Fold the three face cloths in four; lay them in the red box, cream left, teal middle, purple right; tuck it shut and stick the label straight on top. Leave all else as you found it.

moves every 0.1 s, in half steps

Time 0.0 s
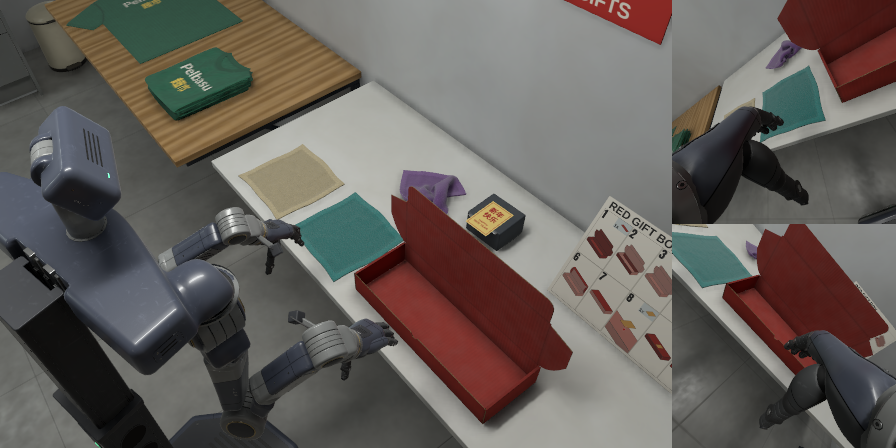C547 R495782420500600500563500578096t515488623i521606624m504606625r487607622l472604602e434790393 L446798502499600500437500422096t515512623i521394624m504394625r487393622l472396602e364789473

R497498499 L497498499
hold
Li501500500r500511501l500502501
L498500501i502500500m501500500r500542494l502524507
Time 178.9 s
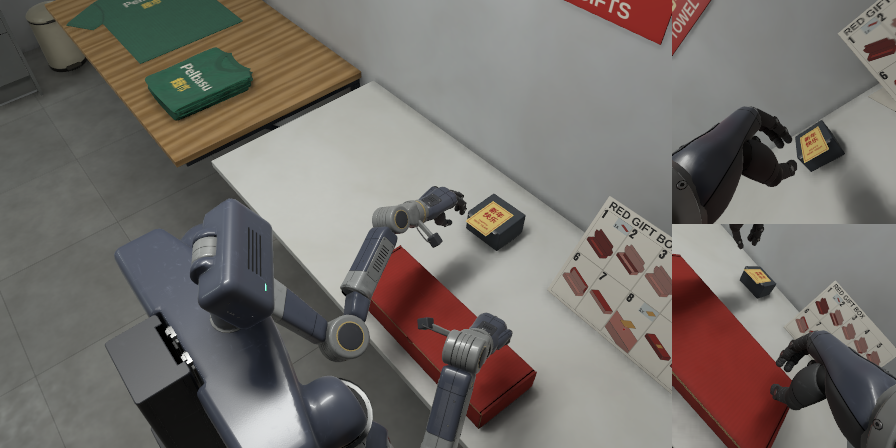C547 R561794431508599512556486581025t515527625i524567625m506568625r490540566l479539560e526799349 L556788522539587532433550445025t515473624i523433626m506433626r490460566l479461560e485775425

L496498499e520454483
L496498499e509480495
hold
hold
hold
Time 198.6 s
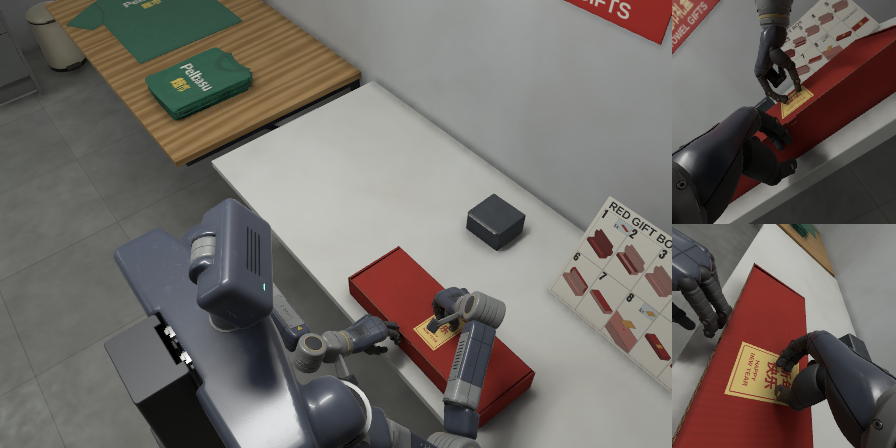C547 R544816460500600503464497593024t509528624i524567625m506568625r490540566l479539560e537790367 L510826452542587526426550455019t516471624i523436625m506437624r490460566l478461560e422796490

R458508468t506496500
R458506468t507496501
R460506469t507496501
R463506470501500502500e479518475 Lm500496501
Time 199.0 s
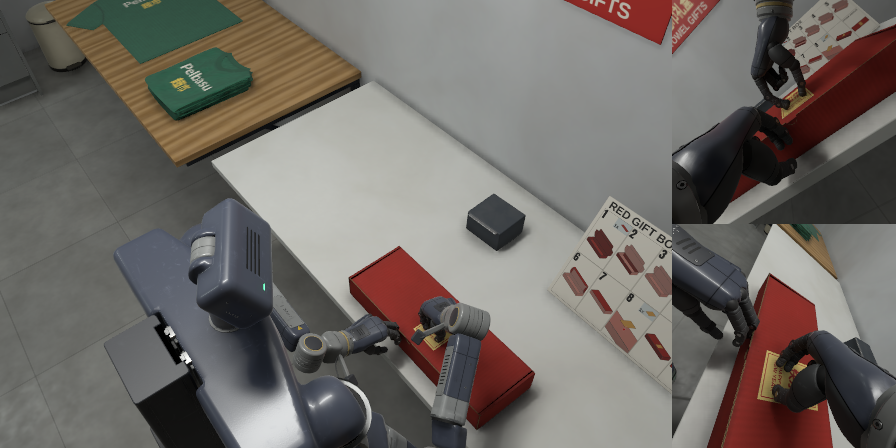C547 R536816454500600503464497593026t513527623i524567625m506568625r490540566l479539560e532796361 L510826452542587526426550455020t516471624i523436625m506436625r490460566l478461560e422796490

R475504481t503503500i500498500m500498500r500500499l500500499
R489504491t502508499i500496499m500496499r500500497l500500497
Rt502511498i499495499m500495498l501500497
Rt501498501i500502500m500501500r500500501l500500501
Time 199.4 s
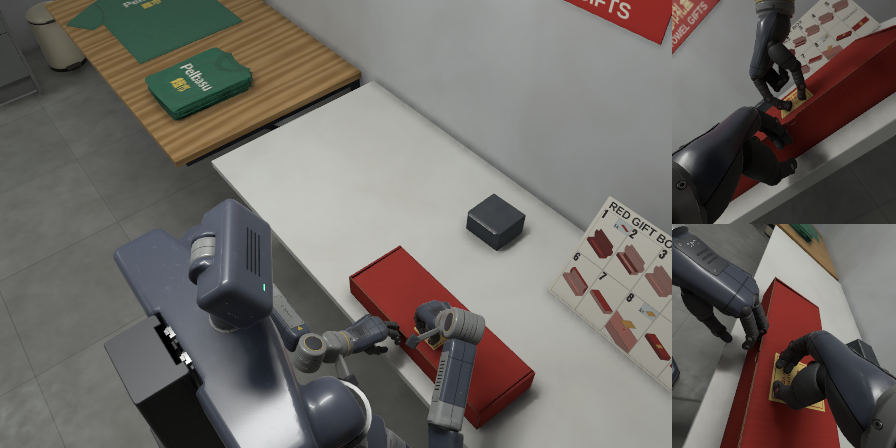C547 R534817452499600503464497593015t515534622i523563624m506563624r490540564l479539557e530797359 L510826452542587526426550455021t516471624i523436625m506435625r490460566l478461560e422796490

Rt501494502m500503501r500500502l500500502
Rt500489503i501505501m500505502l500500502 Lt499502500i500498500m501496501
R501482496t501479502i500511501m500511501 L489480497t499511500i500489500m501486500
R504452492t501474501i500512500m500512500 L475452495t500515500i500485500m501480500
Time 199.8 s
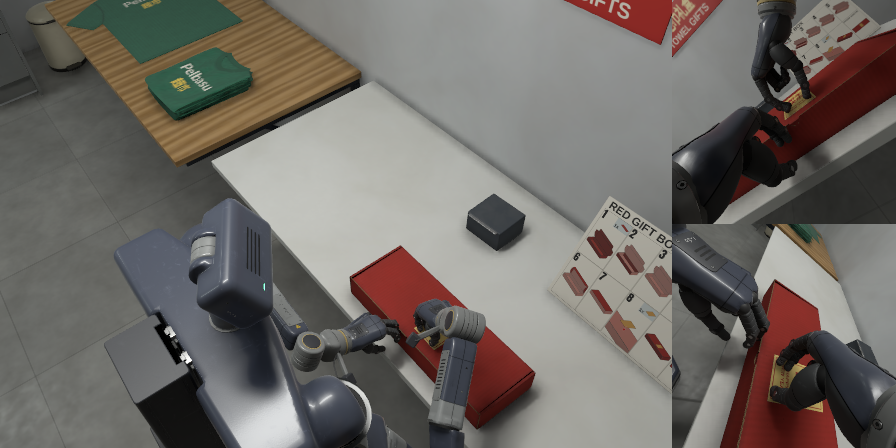C547 R534814452499600503464497593037t515520625i524572626m506572626r490540566l479539559e531797359 L509823452542587526426550455033t515476624i523430625m507426626r490460566l478461560e422796491

R511432482502506499500t500486500 L466430505m500488499
R517428467502516499500t500498500m500505500 L463416523499500503500m499497499
R524438456504532499500t500504500 L469420535496498508500t500502500m499503500
R526452451506544498500 L480434542494496508500
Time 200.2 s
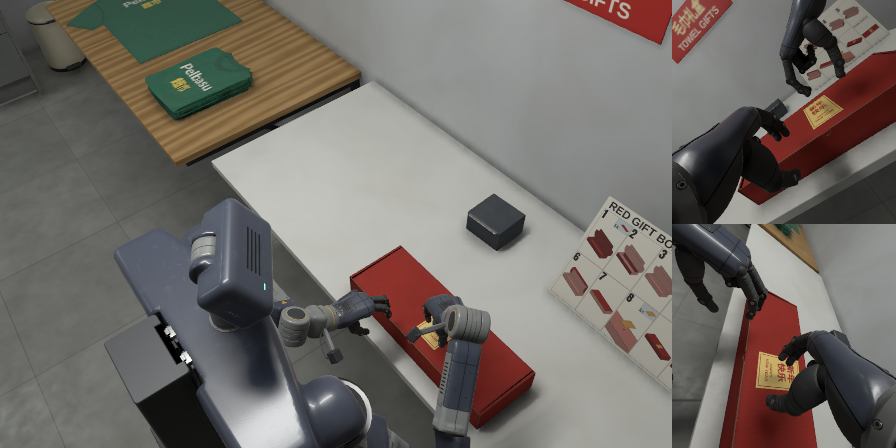C547 R539799445501600506481494598051t516513625i524579625m506579625r490540566l479539559e534794357 L502806458539589524425546453051t515486624i523421625m506419625r490460566l478461560e419792495

R526466450508550498500 L490450541494496508500
R526476450508552498500 L498462539495496510500m500501500
R524482452506552498500 L502468537495496510500
R523486455506552498500e466520480 L504474537494496508500e497494505
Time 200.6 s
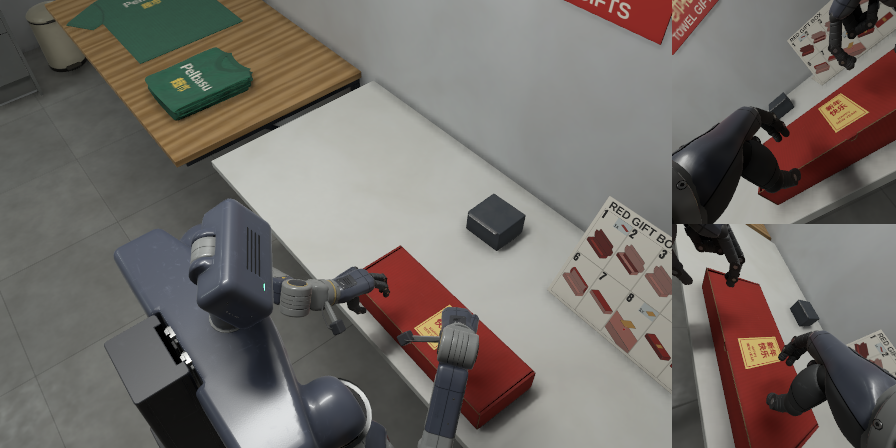C547 R545794434505599510521489597051t516514625i524579625m506579626r490540566l479539559e526800350 L502798467531593521423538448050t515486624i523420625m506421626r490460566l478461560e416792495

R522490457506552498500e463520483 L504478539496496508500e501492508
R522492457508552498500e461522490 L506482538496496508500e502494506
R521492455508552498500 L509486539494496508500
R523494455506552498500 L509486541494496508500
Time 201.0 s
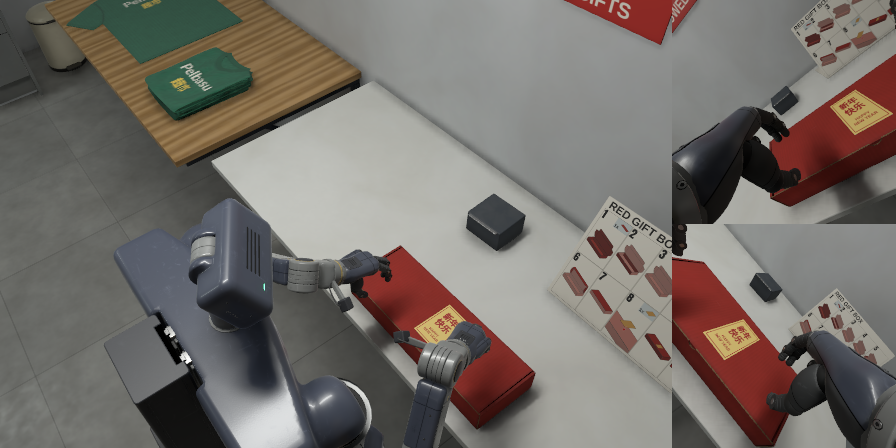C547 R550792424511598513557483580051t516514625i524579625m506579626r490540566l479539559e517804348 L503794476525595518422530445050t515486624i523420625m506421625r490460566l478461560e416790497

R523496455506552498500 L512488542494496508500
R523498455505550496500 L514490544494498508500
R517500467503536497500 L510494530496498506500
R506500485 L502496512
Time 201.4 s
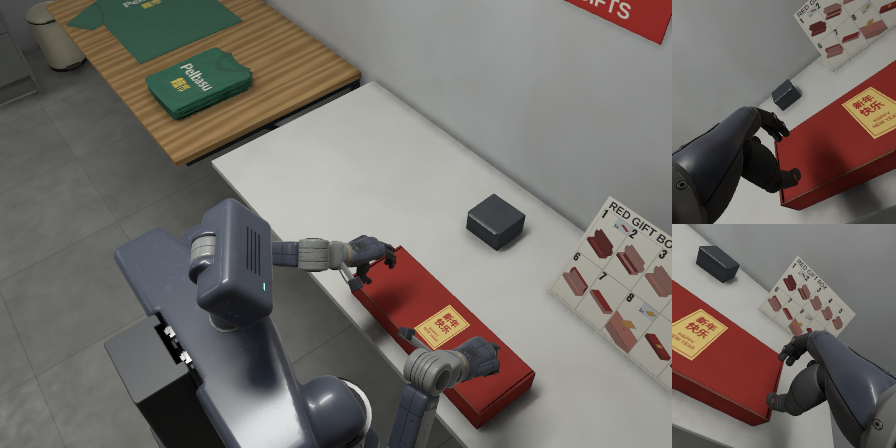C547 R555792416517598512579479558051t516514625i524579625m506579626r490540566l479539559e509808349 L506792483519597514422524442050t515486624i523420625m506421625r490460566l478461560e418788499

R499498496500502500500
hold
hold
hold
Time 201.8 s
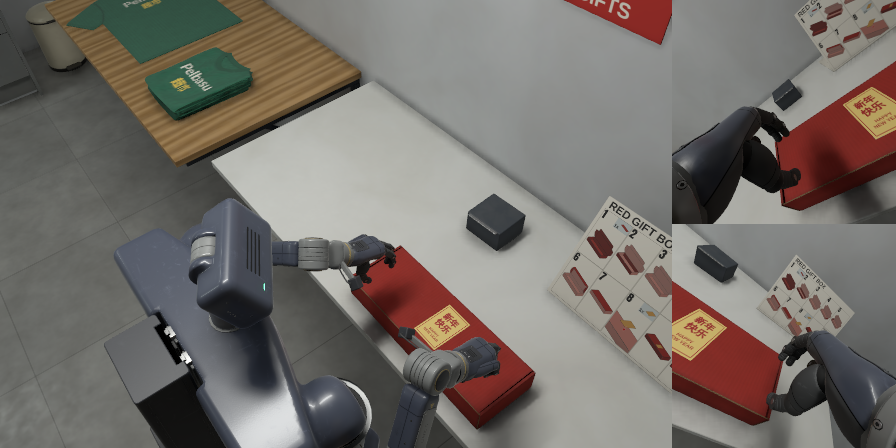C547 R555792416517598512579479558051t516514625i524579625m506579626r490540566l479539559e509808349 L506792483519597515422524442050t515486624i523420625m506421625r490460566l478461560e418788499

hold
hold
hold
hold
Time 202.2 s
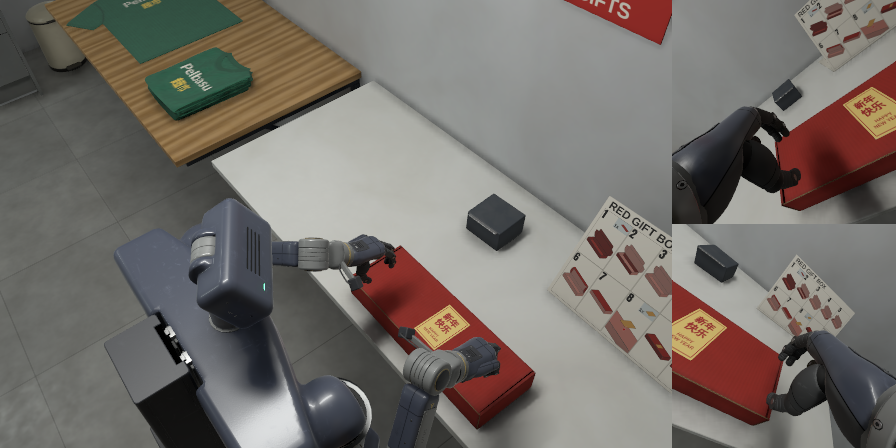C547 R555792416517598512579479558051t516514625i524579625m506579626r490540566l479539559e509808349 L506792483519597515422524442050t515486624i523420625m506421625r490460566l478461560e418788499

hold
hold
hold
hold
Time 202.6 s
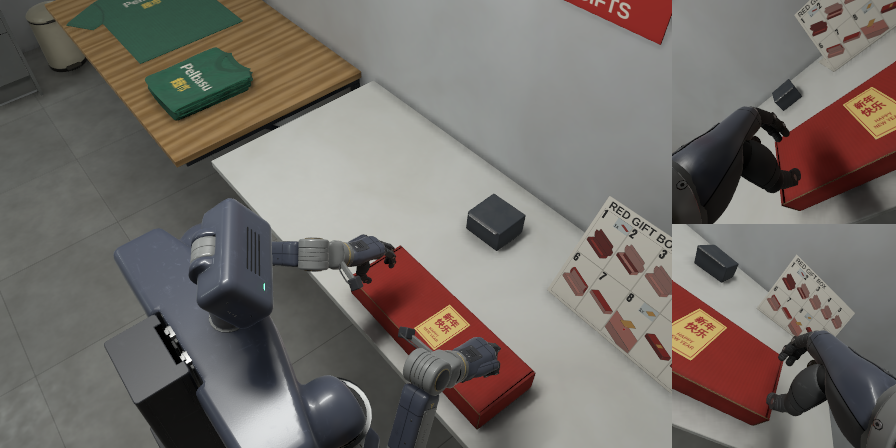C547 R555792416517598512579479558051t516514625i524579625m506579626r490540566l479539559e509808349 L506792483519597515422524442050t515486624i523420625m506421625r490460566l478461560e418788499

done
